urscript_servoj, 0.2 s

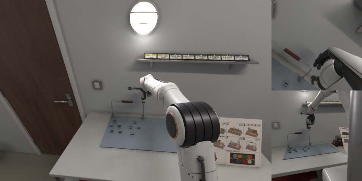R joints -14 28 79 -28 34 17, 820 166 257, 16 0 -99, 99 1 16, 36, tips 21 38 176, 33 95 178, 9 95 178, -14 57 94, -30 55 85. Torso joints 572. Base. Camera 33 164 785, 87 7 -49, 8 -100 0
servoj([-0.2373, 0.4854, 1.3794, -0.4852, 0.5906, 0.2989])
rq_move(188)
set_thumb([0.021, 0.038, 0.176])
set_index([0.033, 0.095, 0.178])
set_middle([0.009, 0.095, 0.178])
set_ring([-0.014, 0.057, 0.094])
set_little([-0.030, 0.055, 0.085])
set_torso([0.572])
set_base([0.000, 0.000, 0.0000])

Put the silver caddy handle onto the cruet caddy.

servoj([-0.2769, 0.5288, 1.3080, -0.5344, 0.6390, 0.3389])
rq_move(187)
set_ring([-0.014, 0.057, 0.093])
set_base([0.000, 0.000, -0.0001])
